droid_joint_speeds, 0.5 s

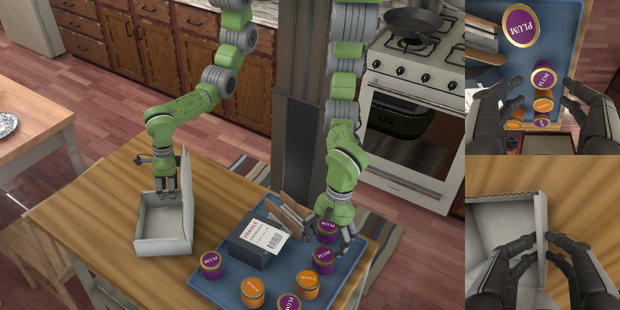R joints -6 -13 56 63 143 118 -71, 520 -135 59, 14 7 -99, -78 -61 -15, 4, tips 18 -10 146, 18 10 146, -18 10 146, -18 -10 146. L joints 27 -24 60 79 135 134 15, 441 357 111, 18 0 -98, 0 100 0, 62, tips 18 40 147, 18 -39 147, -18 -39 147, -18 39 147. Torso joints 823. Base. Camera 1086 593 1004, -58 -47 -67, -60 80 -4

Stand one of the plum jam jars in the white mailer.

[-0.30, -0.14, -0.03, 0.23, -0.21, 0.10, 0.94, 1.00, 0.000, 0.000, 0.000, 0.000, 0.000, 0.000, 0.000, 0.000, 0.000, 0.000, 0.000, 0.000, 0.00, 0.00, 0.00, 0.00, 0.00, 0.00, 0.00, 0.50, 0.000, 0.000, 0.000, 0.000, 0.000, 0.000, 0.000, 0.000, 0.000, 0.000, 0.000, 0.000, 0.000, 0.000, 0.000, 0.000]
